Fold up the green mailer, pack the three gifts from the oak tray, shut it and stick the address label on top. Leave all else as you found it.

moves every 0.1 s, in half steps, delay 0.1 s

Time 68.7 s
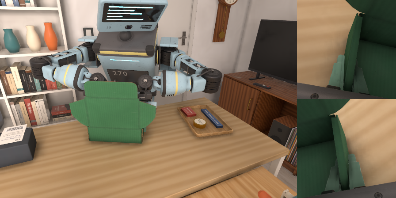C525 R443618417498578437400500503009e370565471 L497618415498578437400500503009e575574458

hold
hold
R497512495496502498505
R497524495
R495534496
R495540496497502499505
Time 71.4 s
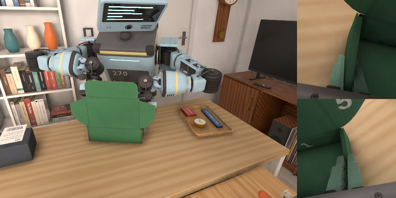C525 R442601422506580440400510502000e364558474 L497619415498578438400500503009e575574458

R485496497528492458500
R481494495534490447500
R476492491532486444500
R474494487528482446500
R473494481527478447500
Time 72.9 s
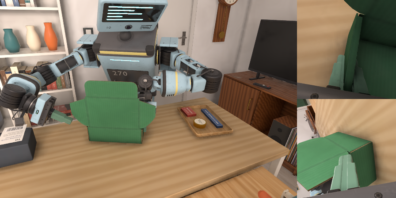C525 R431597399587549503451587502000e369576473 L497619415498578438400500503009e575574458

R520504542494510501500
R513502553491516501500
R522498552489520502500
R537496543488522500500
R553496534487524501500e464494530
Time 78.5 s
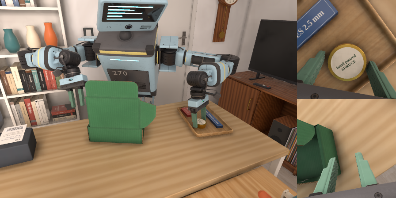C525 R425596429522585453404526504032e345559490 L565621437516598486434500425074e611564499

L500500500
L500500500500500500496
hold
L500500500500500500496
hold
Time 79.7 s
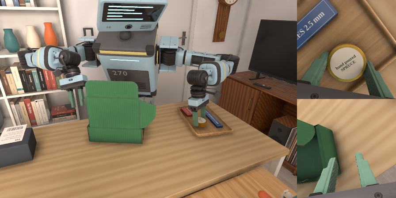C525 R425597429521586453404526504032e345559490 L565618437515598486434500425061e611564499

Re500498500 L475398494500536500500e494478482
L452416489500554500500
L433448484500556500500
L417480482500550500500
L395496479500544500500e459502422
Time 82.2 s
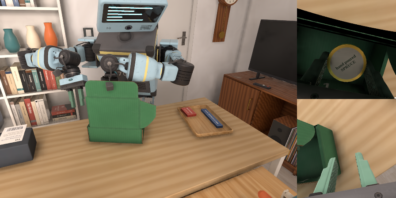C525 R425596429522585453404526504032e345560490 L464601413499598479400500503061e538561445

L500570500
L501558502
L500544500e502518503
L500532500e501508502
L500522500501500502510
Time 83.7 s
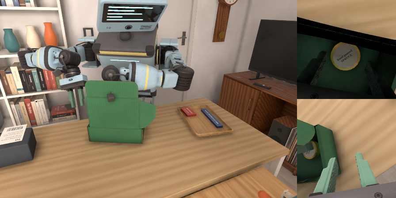C525 R425596429521585453404526504032e345559490 L464608413499598479400499503069e538565445

L551450519503500498500e547472505
L598474535506498499496e594492514
L622488542507496500500e614504523
L624490545507498500496e615506534
L621494544509498499500e614504544
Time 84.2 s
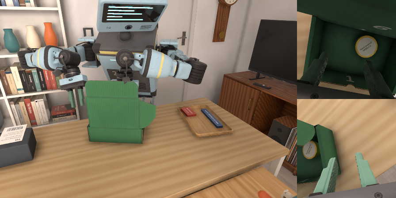C525 R425596429522585453404526504032e345559490 L482595419499598482400499501062e555559448

L623496543509496499496
L625500542508494498500
L626502540506492499496
L626504540506492499500
L626502540506492499496
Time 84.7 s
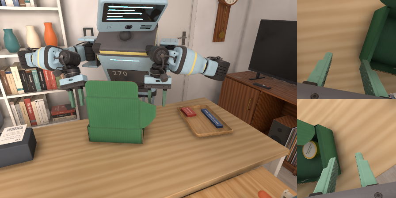C525 R425597429522585453404526504032e345559490 L515594430500599488400499497050e585561463

L623500539507492500500
L620500538507490500500
L618502539506490499500
L617508540506490499500
L613524542504490500500
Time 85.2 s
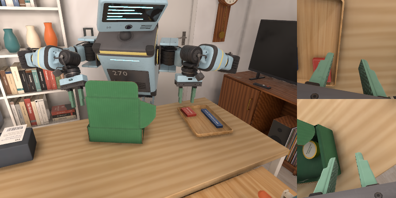C525 R425596429522585453404526504032e345559490 L549594441500600494401499488046e607560491

L610540544504490500497
L606554546507490500497
L597558543507490500500e514488594
L557536526e506496557
L519510509e501502518
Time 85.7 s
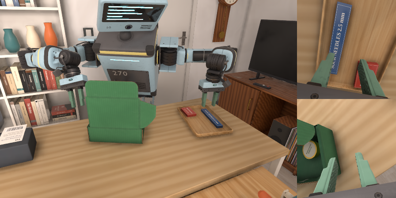C525 R425597429522585453404526504032e345559490 L579606454499600500402499479043e616556522

hold
L499500498
hold
hold
hold
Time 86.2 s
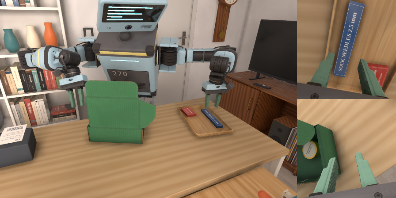C525 R425596429521585453404526504032e345559490 L582607455500600500402500479043e616557524

L501524495500500500505
L506548490
L507550489
L504544491
L500536493
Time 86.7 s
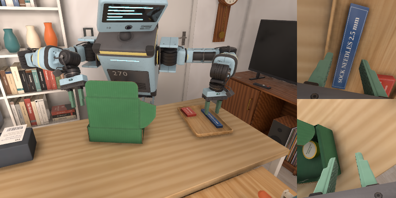C525 R425597429521586453404526504032e345559490 L583616453500600500402500479048e616557523

L499528498500500500496
L500516500
L501506502500500500496
L500500500
L500498500500500500496
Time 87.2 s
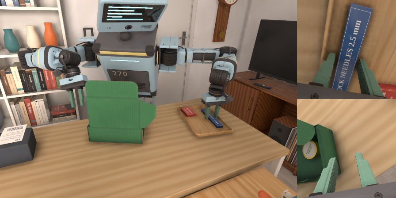C525 R425596429521585453404526504032e345559490 L583622452500600500402500479039e616557521

hold
L500500500500500500496
hold
L500500500500500500496
hold
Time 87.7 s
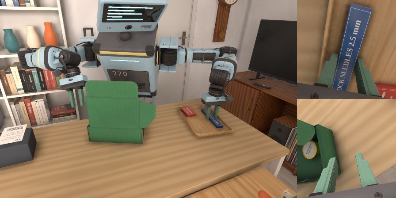C525 R425596429521585453404526504032e345559490 L583622452500600500402500479030e616557521

L500500500500500500496
hold
L500498500500500500496
L500488500500500500505
L500470500
L499432498500508500500
L495402496500520500500
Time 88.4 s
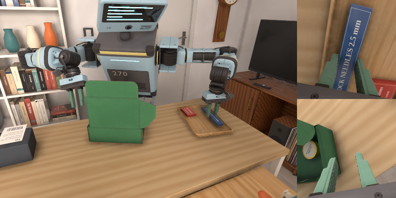C525 R425597429521585453404526504032e345559490 L583617452500600500402500479029e616557522

L484410489500540500500
L466434478500558500500
L446452467500568500500
L433464461500570500500
L425478463500568500500
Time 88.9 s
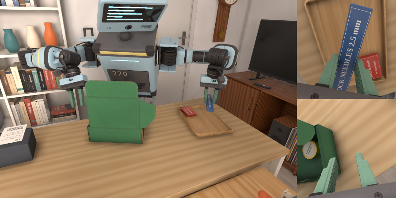C525 R425596429521586453404526504032e345559490 L574596447499600500404500527029e615558513

L417488465500566500500e472506414
L401496463500566500500e462504404
L386500460500566500500e450506395
L372502460500566500500e433510386
L362500459498566501500e419508387
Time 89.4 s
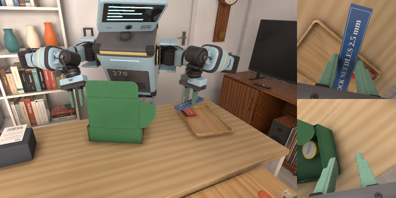C525 R425597429521586453404526504032e345559490 L546594436500600501440499580029e605560487

L357500459498566501500e406494393
L357500462499562503500e399484404
L361502469499544503500e396488418
L365506475498524501500e394496430
L366510486498510501500e391498441
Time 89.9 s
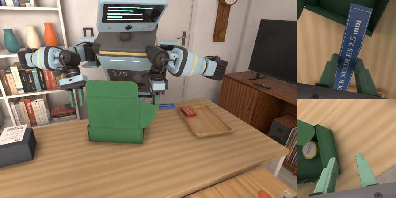C525 R425596429521586453404526504032e345559490 L507594426500600501488499599029e578559459

L365516499500504500500e391500453
L363520509500504500500e384504461
L373520513499504503500e390506472
L422514509
L476504503
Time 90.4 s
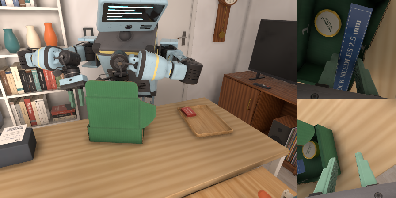C525 R425597429521586453404526504032e345559490 L472599427500600501494500600029e547559446

hold
hold
hold
hold
L500532500501500497500
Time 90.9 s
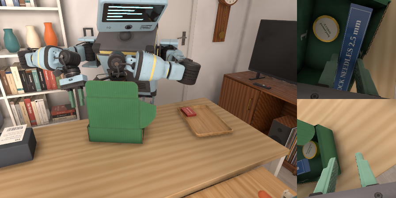C525 R425596429522585453404526504032e345559490 L471599427500600500494500600029e544560446

L497566499
L497576499
L500570500
L500558500
L500546500
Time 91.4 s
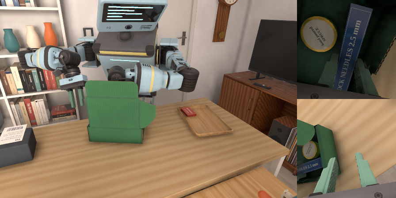C525 R425597429521585453404526504032e345559490 L471616427501600501494500600029e544568446

L500532500e501512502
L500522500500500500510e503504501
L500510500500500500508
hold
hold
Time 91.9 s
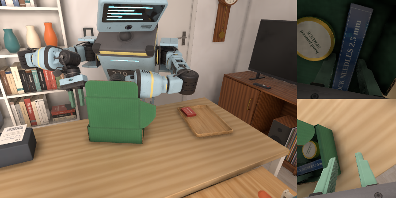C525 R425597429521586453404526504032e345559490 L471622427501600500494500600037e545571447

L500496500
L500478500
L500456500
L500434500
L500418500
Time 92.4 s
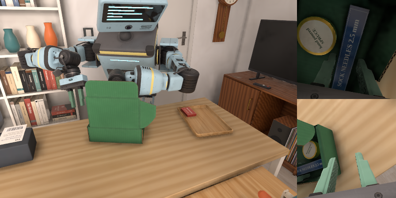C525 R425596429521585453404526504032e345559490 L471616427501600500494500600037e545569446

L500414500
L511424498500502500528e507456500
L558448491500508507500
L608470487499512514500
L634484495500514516500
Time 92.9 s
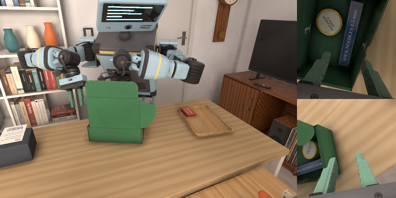C525 R425597429522585453404527504032e345559490 L479597426497600500498500600063e549559447

L632488508500518516500e631510557
L625492526501532513500e621506568
L624498545502546508500e613508577
L623500562502554503500e604508585
L621502575501560502500e595502595
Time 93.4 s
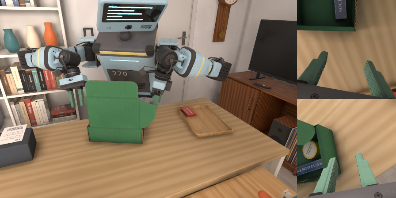C525 R425597429522586453404526504032e345559490 L515594432485599504528500596065e585562463

L614500579501564502500e585496601
L610502577503564501500e572496602
L602516567503566501500e559494600
L597534559504568502500
L592554553505568501500
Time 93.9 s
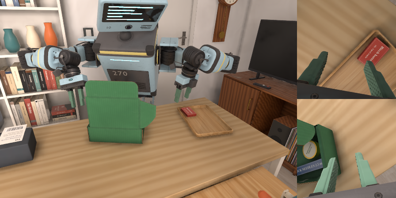C525 R425596429522585453404526504032e345559490 L545597452488598513578501563065e607561491

L582564544504564500500
L548544525503540501500
L516514507500514500500
hold
hold
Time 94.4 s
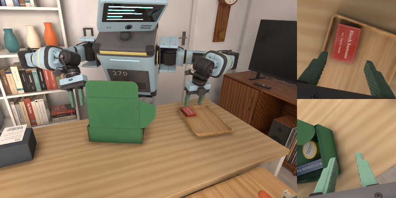C525 R425597429522585453404526504032e345559490 L559607460494598519595500530065e613560507

L498524501
L498548504
L494550510
L493544516
L496536509
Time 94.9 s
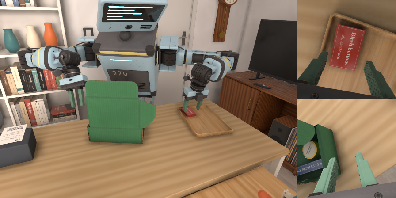C525 R425597429521586453404526504032e345559490 L559616462494598519595500530065e614561508

L499528503500500500496
L500516500
L500506500500500500496
L500500500500500500496
L500500500500500500496
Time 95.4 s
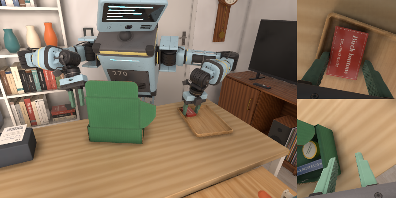C525 R425596429522585453404526504032e345559490 L558621462494598519595500530057e614561508

L500500500500500500496
L500500500500500500496
L500500500500500500496
hold
L500500500500500500496
L500500500500500500496
L500500500500500500505
L500498500
L500486500
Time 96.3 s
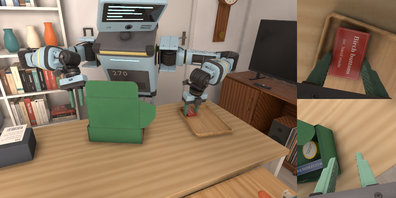C525 R425596429521585453404526504032e345559490 L558621462494598519595500530051e614561508

L500470500
L500438500500494500500
L499410498500484500500
L499422494500464500500
L497448490500444500500
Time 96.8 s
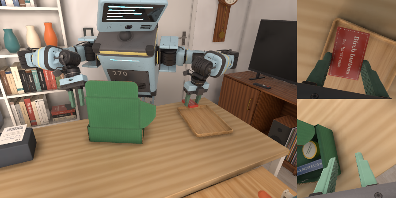C525 R425596429522585453404526504032e345559490 L558606462492598518592500539051e614560509

L494464482502436499500
L491470477503436501500
L488476472501436502500
L486478469500436500500
L484484470500436500500
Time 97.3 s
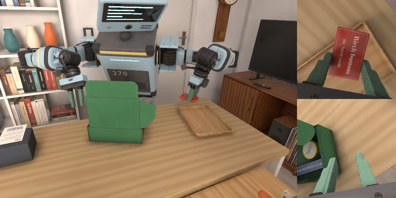C525 R425597429521585453404526504032e345559490 L556597456483598511554500584051e614559509

L483488468500436500500
L482492469500434500500
L478496471500436500500
L474498471500436500500e494500478
L468500473500436500500e492500470
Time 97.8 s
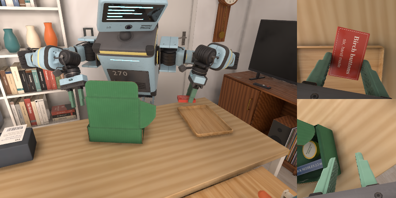C525 R425596429521586453404526504032e345559490 L550594448480598499495500600051e612560504

L462500471500436500500e488502463
L457500470500434500500
L448500468500434500500
L443502466500436500500
L438500467500436500500
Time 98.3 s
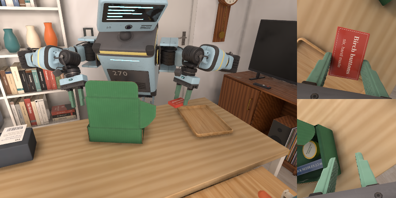C525 R425596429521585453404526504032e345559490 L538594439484598487438500578051e608561492

L433500465500434500500
L429500463500434500500e440500417
L425500463501436502500e432496420
L420500463499442503500e425496424
L418502463498450501500
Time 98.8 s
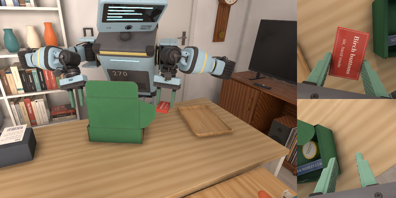C525 R425596429521586453404526504032e345559490 L519594429494598481404500528051e592562470

L407506460500466500500
L391514457500482500500
L379518456500490500500
L381520456498492501500e388500452
L425514472
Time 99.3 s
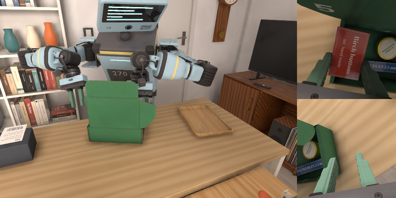C525 R425597429521586453404526504032e345559490 L489598418500598480400501504051e565563451

L476504491
L500500500501500502500
hold
L500500500500500500500
L500504500
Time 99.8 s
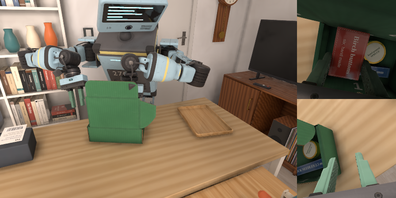C525 R425596429521585453404526504032e345559490 L483599416499598480400500503051e555563448

L503532501
L503560501
L500572500
L500570500
L500560500500498500500
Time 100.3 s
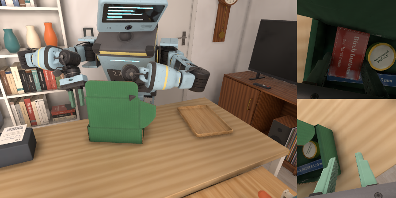C525 R425597429521585453404526504032e345559490 L483612416499598480400500503051e556569449

L500546500e502516503
L500532500
L500520500500500500510
L500510500500500500508
hold
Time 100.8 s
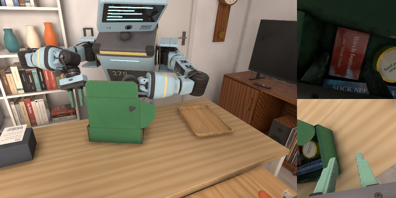C525 R425596429521585453404526504032e345559490 L483622416500598480400500502061e557574450

hold
L500498500
L500480500
L500456500
L500432500
L500416500
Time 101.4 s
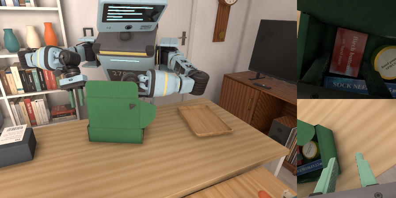C525 R425597429521586453404526504032e345559490 L483617416500598480400500502059e557572449

L500414500
L502424503501498502496e498458497
L515446517504484511500
L529466534509466523496
L536474541509458527496
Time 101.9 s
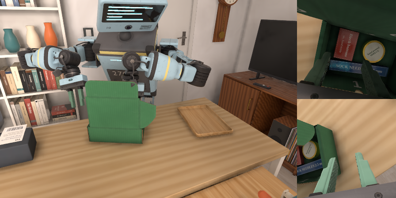C525 R425597429522585453404526504032e345559490 L484597417497598481400496497055e558562449

R510500501498500504500 L537472539511456531496
R554506505491500517500 L544464527522446541496
R598514505486500531496 L553454515534434550496e586512551
R595524492485500534500 L560448499544430555496e586508559
R558538477487500529500 L559444486548430558496
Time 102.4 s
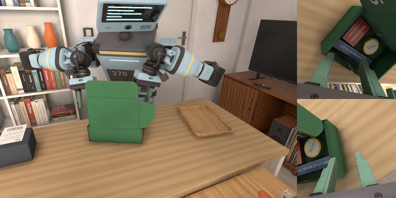C525 R436598430511585448401514502031e356558479 L496587426470595490421469447045e578566459

R523566461491500517500 L548442474549432559496
R503586450499500505496e525540487 L537444464549436559496
R496574458 L520448451548452562496
R499544475500500500492 L498450438543470570496
R498520489 L466452415541484578495
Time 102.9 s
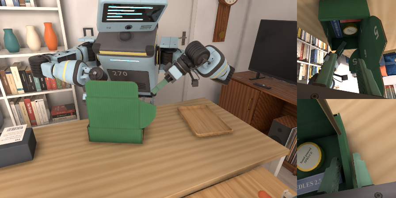C525 R444615420499582443400500502024e370564471 L508571418425566497486479403035e594570472

R498506497499500498484 L444458401534494577500
L456478433520500549500
L480494477506500518500
hold
hold
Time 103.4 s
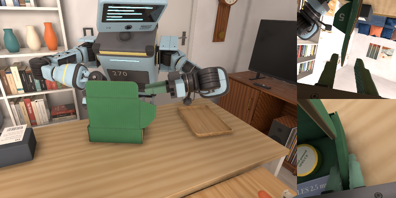C525 R444617418499582443400500502009e370565471 L500563400402520502498501400030e582581465

hold
hold
L500502500
hold
Le503494501
L498500501e510482501
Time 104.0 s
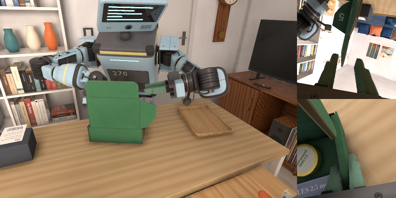C525 R444617419499582443400500502009e370566471 L500563400402520502498501400030e582581465

Le515470503
Le516468504
Le514468504
Le511470503
Le511466503
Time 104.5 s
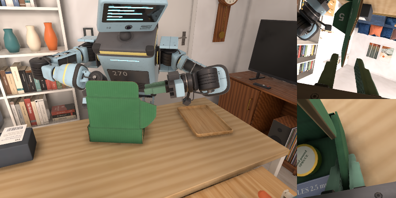C525 R444617419499582443400500502009e370566471 L499563401402520502498501400030e586574466

Le510466501
L500500500500502500500e509466504
Le506468503
L500500500500500500500
hold
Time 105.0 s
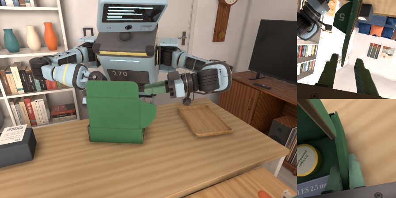C525 R444617419499582443400500502009e370566471 L500563400402520502498500400030e588565467

hold
hold
L479500501
L461500500500502500490e483510487
L454500501e479516484
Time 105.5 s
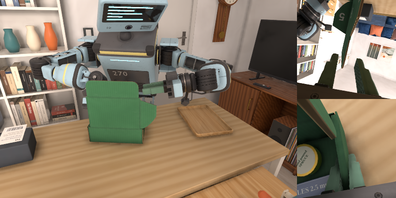C525 R444617419499582443400500502009e370566471 L497563401402520502498500400030e588565466

L461500500500500500474e480520486
L477500500
hold
L498502501
L498502501496500500500
L498502508480500502500e504522507
